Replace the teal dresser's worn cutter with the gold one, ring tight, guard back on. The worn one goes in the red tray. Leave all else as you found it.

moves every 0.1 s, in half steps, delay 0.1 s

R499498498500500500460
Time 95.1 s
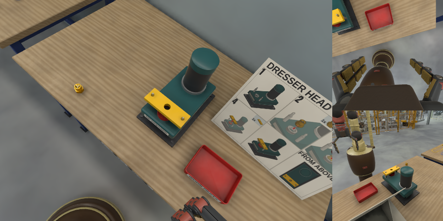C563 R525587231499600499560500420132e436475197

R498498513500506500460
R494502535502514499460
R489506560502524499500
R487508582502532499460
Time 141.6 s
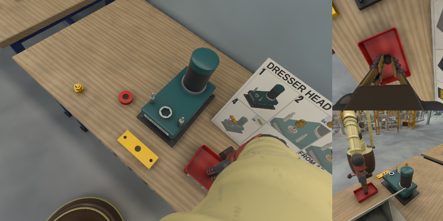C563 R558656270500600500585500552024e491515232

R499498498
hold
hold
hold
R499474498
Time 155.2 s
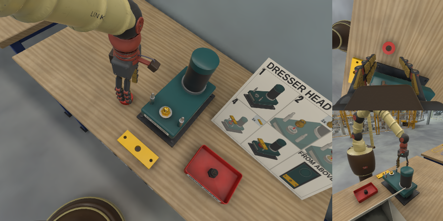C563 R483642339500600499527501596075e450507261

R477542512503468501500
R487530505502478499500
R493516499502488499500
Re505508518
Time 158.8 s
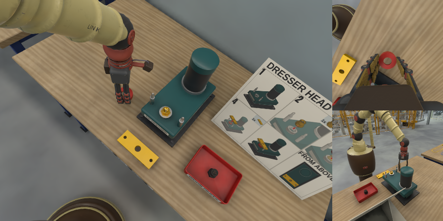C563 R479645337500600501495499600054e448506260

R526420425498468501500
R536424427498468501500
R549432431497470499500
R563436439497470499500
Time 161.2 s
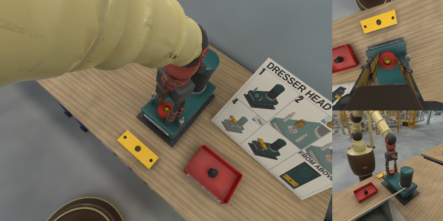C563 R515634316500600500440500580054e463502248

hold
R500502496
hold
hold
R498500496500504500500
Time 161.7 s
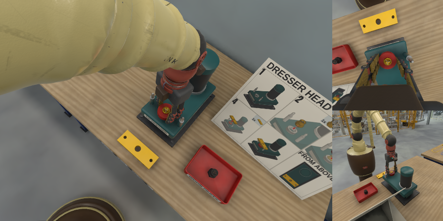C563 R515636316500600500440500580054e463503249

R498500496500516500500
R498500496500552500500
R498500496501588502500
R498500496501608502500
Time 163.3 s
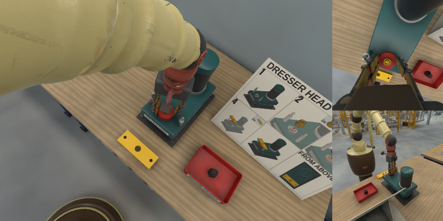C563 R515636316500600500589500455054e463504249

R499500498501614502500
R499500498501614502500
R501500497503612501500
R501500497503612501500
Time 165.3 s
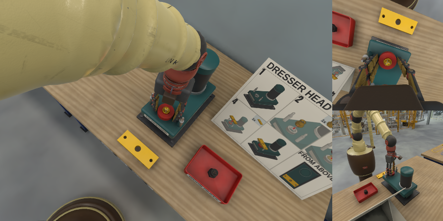C563 R515637316500600500402500517062e463504249

R498494496500396500500
R499496498500396500500
R501496497500394500500
R501496497500394500500
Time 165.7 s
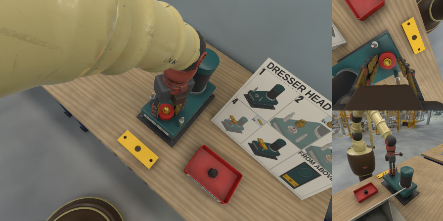C563 R515637316500600500416500445062e463504249

R500496496500396500500
R498496496502396499500
R498496496502396499500
R500496496499394498500
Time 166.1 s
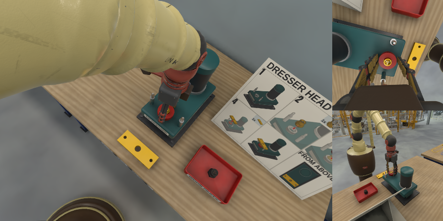C563 R515637316500600500468500405062e463504249

R501496497499394498500
R499496498500396500500
R499496498500396500500
R500496496500396500500
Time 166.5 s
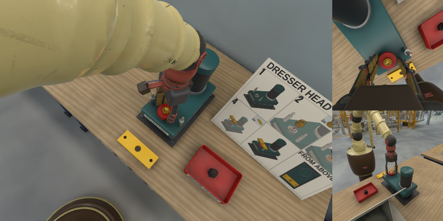C563 R515637316500600500542500409062e463504249

R500496496499396498500
R501496497501396497500
R499496498502394499500
R499496498500394500500
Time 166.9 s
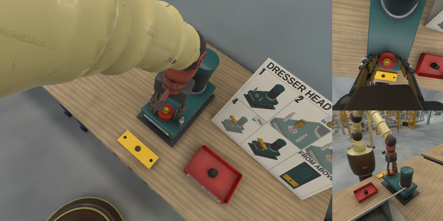C563 R515637316500600500593500462062e463504248

R498496496499396498500
R499496498499396498500
R498496496500396500500
R501496497500394500500
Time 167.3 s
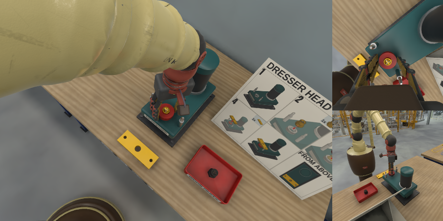C563 R515637316500600500593500537062e463504249

R501496497500400500482
R501496497500432500500
R498496496502468499500
Re507500512
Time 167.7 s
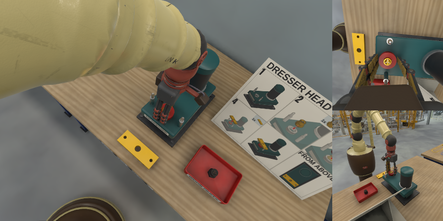C563 R515636316500600500549501587062e463504248

hold
hold
hold
hold
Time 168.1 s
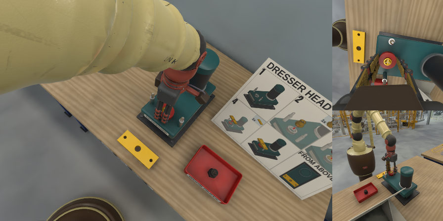C563 R515636316500600500548500588054e463503249

hold
hold
hold
R500500496
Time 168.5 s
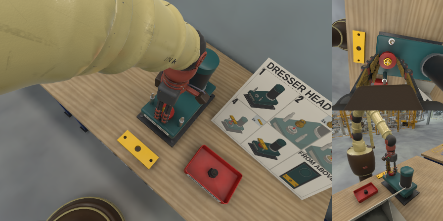C563 R515636316500600500548500588054e463503249

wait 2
R500500496500504500500
R500500496500514500500
R500500496498548501500
R500500496498584501500
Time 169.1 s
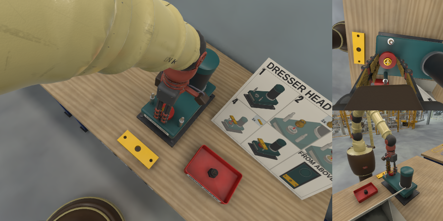C563 R515636316500600500554500584054e463503249

R500500496501602502500
R500500496501606502500
R500500496501606502500
R500500496498606501500
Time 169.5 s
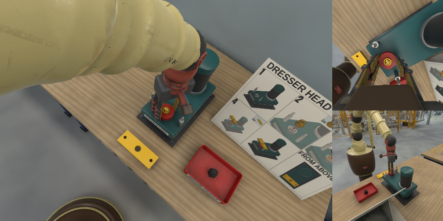C563 R515636316500600500596500528054e464503249

R500500496499608503500
R500500496501608502500
R500500496501606502500
R500500496501606502500
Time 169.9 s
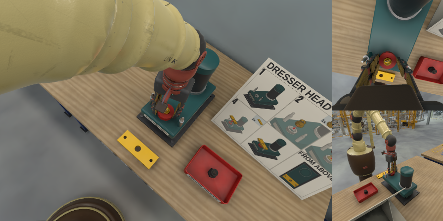C563 R515636316500600500584500446053e463504249

R500500496501606502500
R500500496501606502500
R500500496501606502500
R500498496501606502500
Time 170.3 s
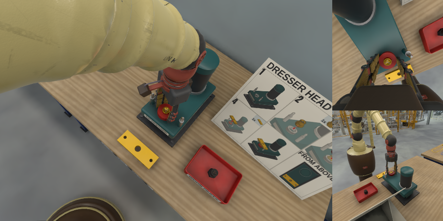C563 R515636316500600499533499406053e463504249

R500498496503606501500
R500498496503608501500
R500498496503608501500
R500498496503606501500
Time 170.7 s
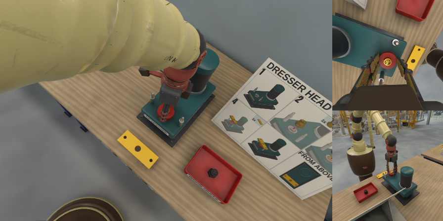C563 R515637316500600499459499409053e464504249

R500498496503606501500
R500498496502606499500
R500498496502606499500
R500498496500606500500
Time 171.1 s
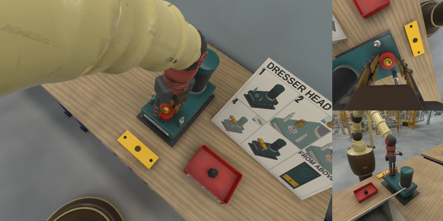C563 R515637316499600500408499462053e464504249

R500498496500606500500
R500498496500600500514
R500498496500568500508
R500498496500532500500
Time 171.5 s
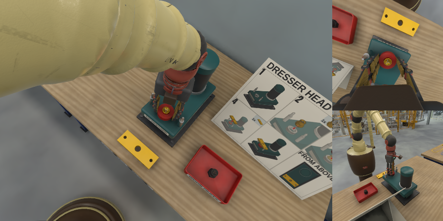C563 R515637316500600500405500533053e464504249

R500498496500506500500
R498498496500488500500
R499496498500452500500
R499496498500416500500
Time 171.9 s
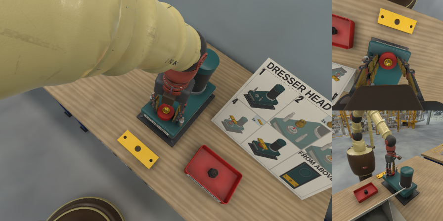C563 R515637316500600500406500533061e464504249

R499496498501398497500
R498496496501394497500
R498496496500394500500
R501496497500394500500
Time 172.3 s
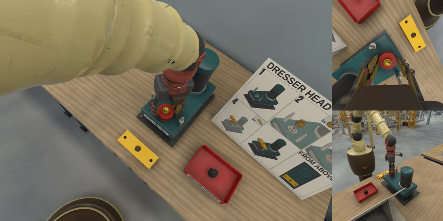C563 R515637316500600500408500462061e463504249

R501498497500394500500
R500496496500394500500
R498496496499396498500
R501496497499396498500
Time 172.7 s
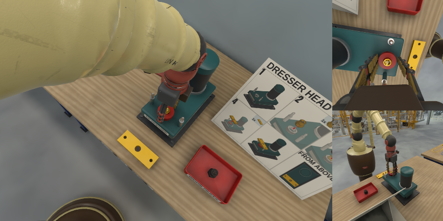C563 R515637316500600500460500408061e464504249

R499496498500394500500
R501496497500394500500
R500496496500396500500
R500498496500396500500
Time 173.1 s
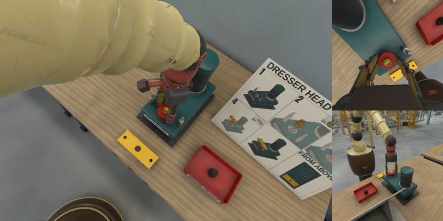C563 R515637316500600500534500406061e464504249

R499496498502394499500
R499496498502394499500
R498496496499394498500
R500498496499396498500
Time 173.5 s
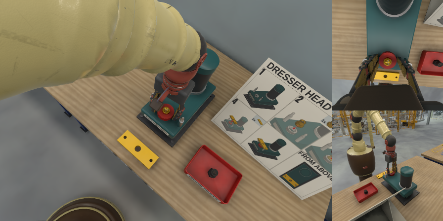C563 R515637316500600500593500464061e463504249

R501498497500396500500
R501496497500394500500
R499496498502394499500
R498496496501394497500
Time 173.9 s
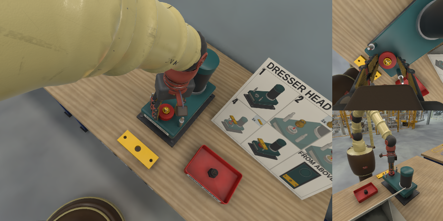C563 R515637316499600500596501530061e464504249

R498496496499396498500
R499496498500402500482
R499496498500432500500
R501496497500468500500
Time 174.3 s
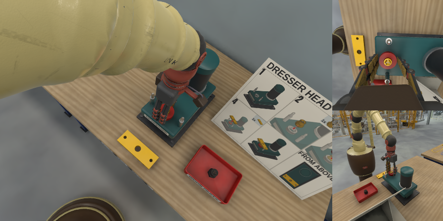C563 R515637316500600500553500585061e463504249

R500496496502490499500
hold
R498496496500500500500
hold
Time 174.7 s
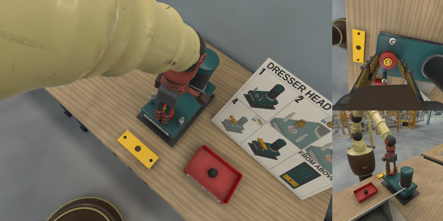C563 R515637316500600501546499589054e463504248

R498496496
hold
hold
R498496496500504500500
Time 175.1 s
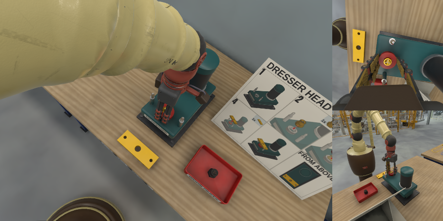C563 R515637316500600500546500589053e463504249

R498496496500516500500
R498496496501550502500
R498496496501584502500
R498496496501602502500
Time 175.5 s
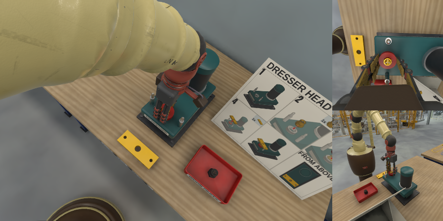C563 R515637316500600500572500569053e463504248

R498496496501604502500
R498496496501606502500
R498496496501606502500
R498496496501606502500
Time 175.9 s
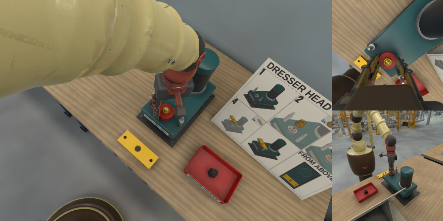C563 R515637316501600500600499510053e463504248

R498496496501606502500
R500496496501606502500
R500496496502604504500
R500496496504604503500
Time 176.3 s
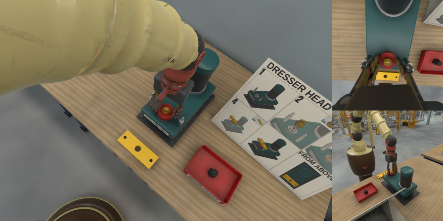C563 R515637316500600499573499431053e463504249

R500496496503606501500
R500496496503606501500
R500496496503606501500
R500496496503606501500
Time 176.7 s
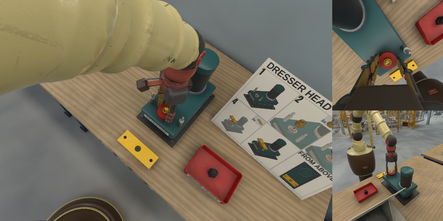C563 R515637316500600499515499401053e463504249

R500496496503606501500
R500496496503606501500
R500496496503606501500
R500496496502606499500
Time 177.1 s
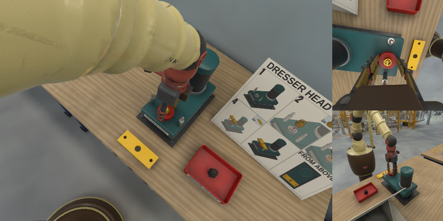C563 R515637316499600499442499418053e464504249

R500496496502606499500
R499496494502604499500
R499496494500604500500
R499496494500606500500
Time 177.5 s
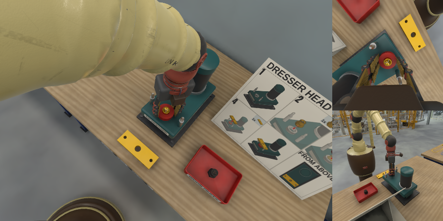C563 R515637316499600500402499480053e464504248

R499496494500600500515
R499496494500568500509
R499496494500532500500
R499496494498506501500
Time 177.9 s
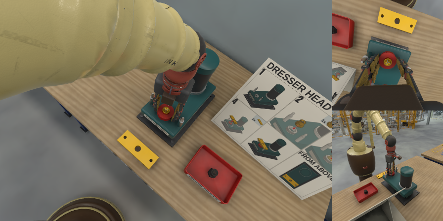C563 R515637316500600501408500538053e463504248

R499496494498486501500
R499496498500450500500
R500498500502416499500
R500498500502398499500
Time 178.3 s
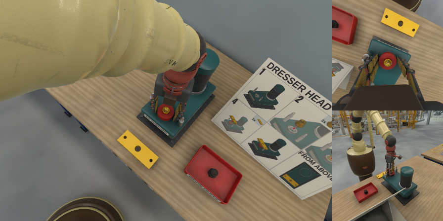C563 R515637316500600500402500517062e463504249

R501496497499394498500
R500496496499392498500
R498496496500392500500
R498496496500394500500
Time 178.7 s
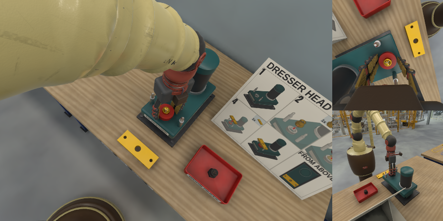C563 R515637316500600500417500444062e463504249

R501496497500394500500
R501496497500394500500
R501496497500394500500
R498496496500394500500
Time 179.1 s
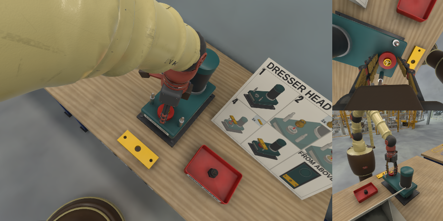C563 R515637316500600500479500402062e464504249

R498496496502394499500
R500496496501394497500
R501496497499394498500
R499498498499394498500
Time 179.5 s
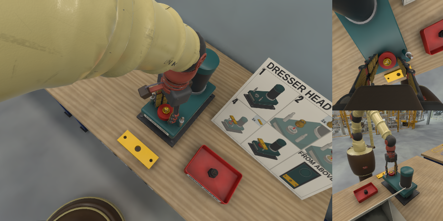C563 R515637316500600500561500421062e463504248

R499498498500394500500
R500496496500394500500
R500496496500394500500
R501496497500394500500
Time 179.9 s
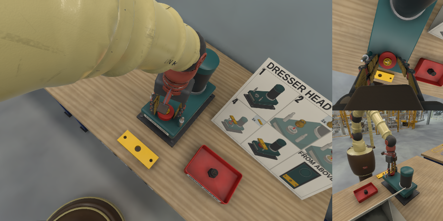C563 R515637316500600500597500476062e463504249

R499496498502394499500
R499496498501394497500
R498496496501394497500
R498496496500394500500
